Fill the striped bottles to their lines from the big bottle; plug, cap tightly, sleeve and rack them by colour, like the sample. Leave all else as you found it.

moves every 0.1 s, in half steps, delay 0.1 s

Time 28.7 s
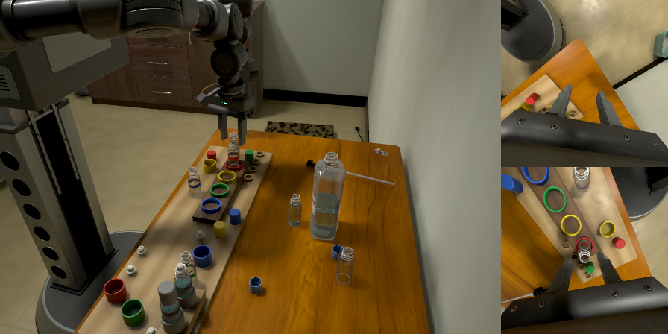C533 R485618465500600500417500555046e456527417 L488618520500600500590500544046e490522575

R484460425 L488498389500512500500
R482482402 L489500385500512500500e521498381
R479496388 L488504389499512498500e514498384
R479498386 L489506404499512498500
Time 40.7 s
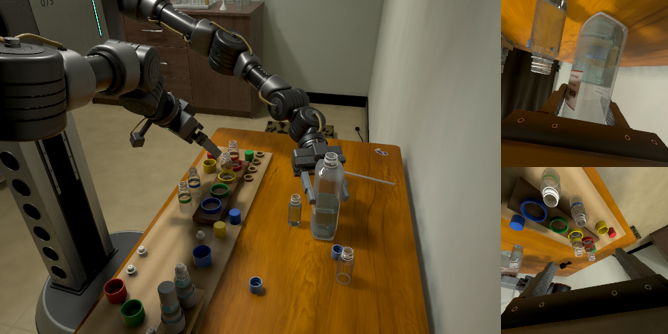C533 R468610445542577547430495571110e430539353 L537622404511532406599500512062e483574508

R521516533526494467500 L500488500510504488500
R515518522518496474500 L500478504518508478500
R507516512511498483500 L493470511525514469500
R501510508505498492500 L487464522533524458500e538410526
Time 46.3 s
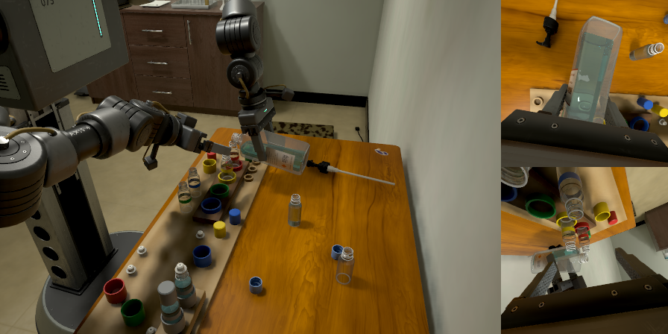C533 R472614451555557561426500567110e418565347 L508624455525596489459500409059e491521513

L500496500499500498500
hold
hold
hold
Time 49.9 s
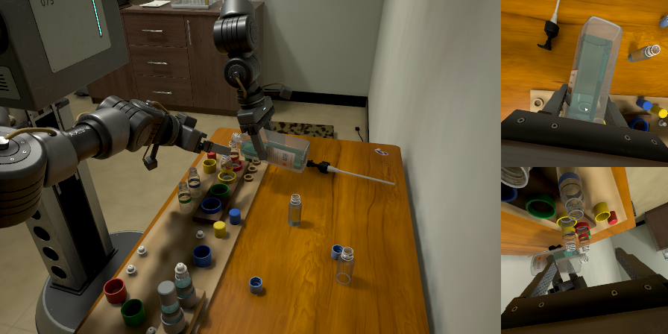C533 R472614451555557561426500567110e418565347 L508623455528595488459500409059e491521513

hold
hold
hold
L498498501497500499500
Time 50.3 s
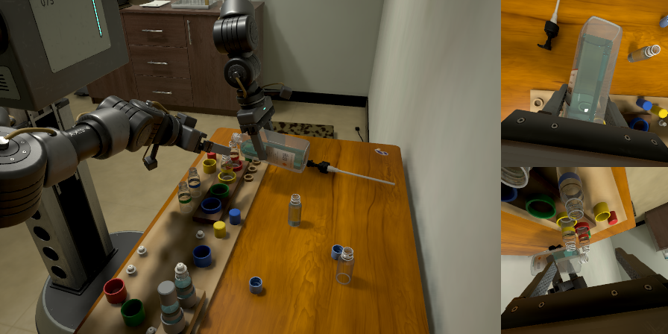C533 R472614451555557561426500567110e418565347 L508623455528595488459500409059e491521513

L498496501
L500496500499500498500
hold
L500498500
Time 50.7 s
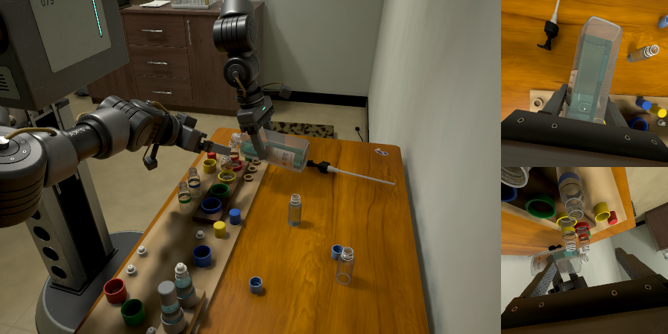C533 R472614451555557561426500567110e417565347 L508623455528595487459500409059e491520513

hold
hold
hold
hold
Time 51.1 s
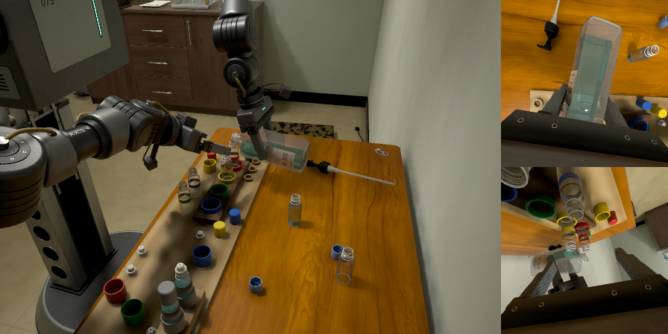C533 R472614451555557561426500567110e417565347 L508623455528595487459500409059e491521513

hold
hold
hold
hold
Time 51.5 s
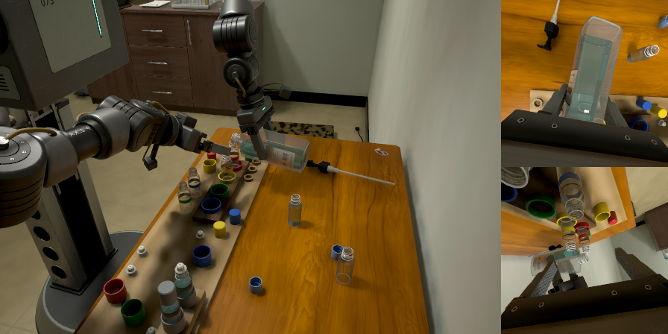C533 R472614451555557561426500567110e418565347 L508623455528595487459500409059e491521513

hold
L500496500499500498500
hold
hold
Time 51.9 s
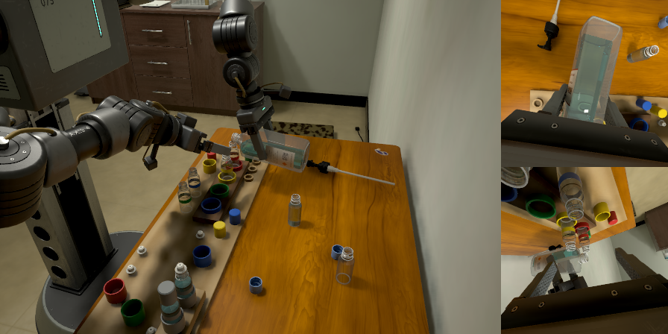C533 R472614451555557561426500567110e418565347 L508623455529595487459500409059e491520513

hold
hold
hold
hold
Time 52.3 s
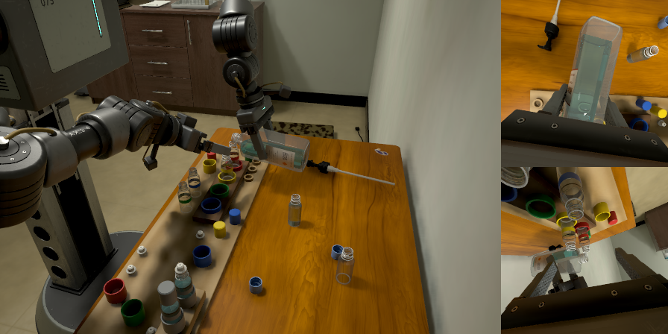C533 R472614451555557561426500567110e418565347 L508623455529595487459500409059e491520513

hold
hold
hold
L498498501499500498500
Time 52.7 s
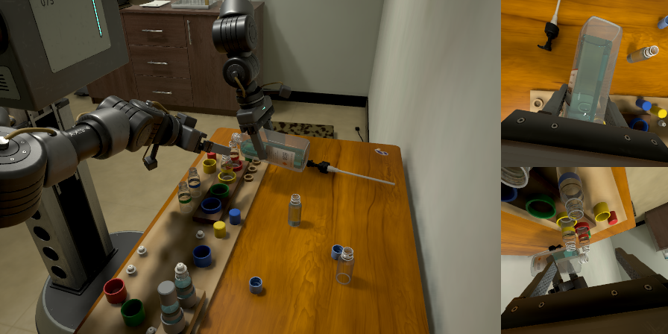C533 R472614451555557561426500567110e418565347 L508623455529595487459500409059e491520513

L498496501
L500496500499500498500
L500496500
L500498500499500498500
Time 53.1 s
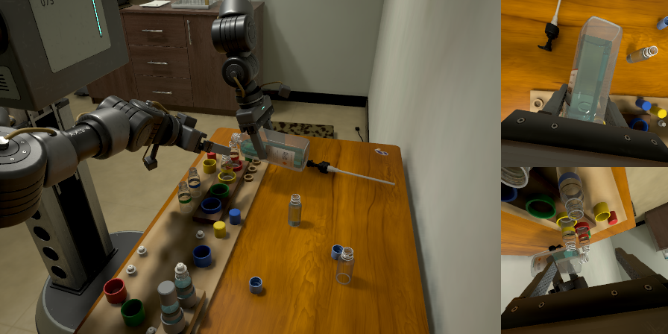C533 R472614451555557561426500567110e418565347 L508623455530595487459500409059e491520513

hold
hold
hold
hold
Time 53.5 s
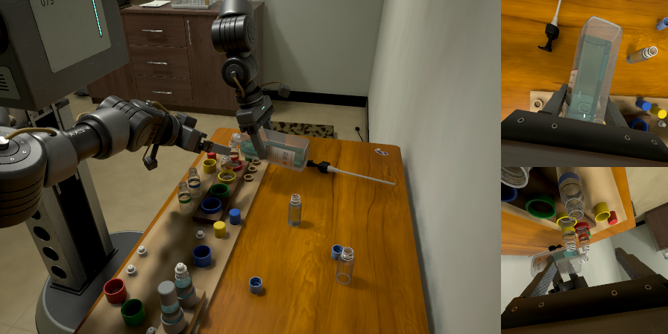C533 R472614451555557561426500567110e418565347 L508623455530594487459500409059e491520513

hold
hold
hold
hold
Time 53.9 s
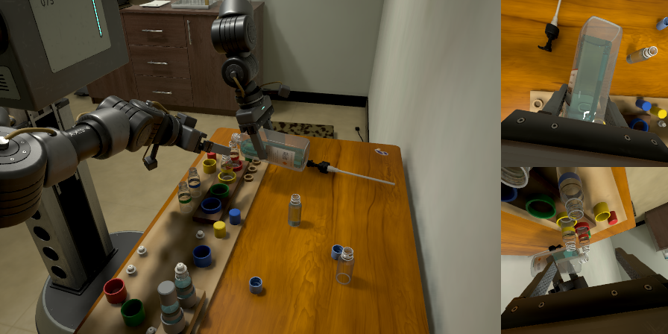C533 R472614451555557561426500567110e418565347 L508623455530594487459500409059e491520513

L498496501
L498496501499500498500
L500496500
hold
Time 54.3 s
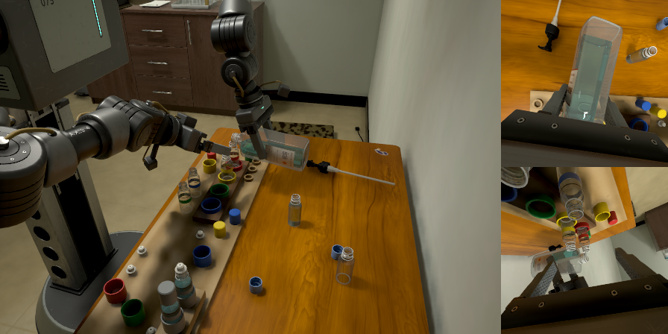C533 R472614451555557561426500567110e418565347 L508622455531594487459500409059e491520513

hold
hold
hold
hold
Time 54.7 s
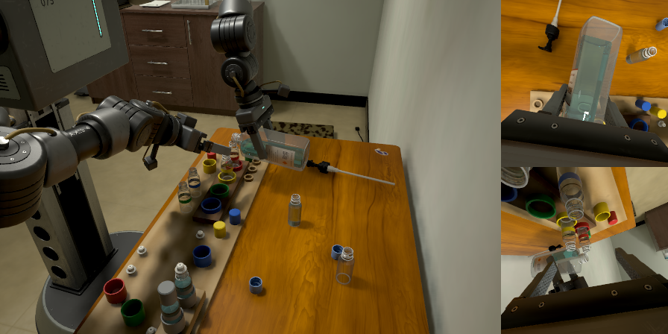C533 R472614451555557561426500567110e417565347 L508622455531594487459500409059e491520513

hold
hold
hold
hold
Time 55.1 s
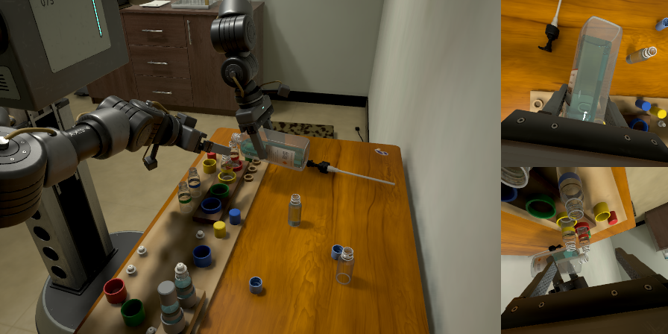C533 R472614451555557561426500567110e418565347 L508622455531594487459500409059e491520513

hold
hold
L498496501499500498500
hold
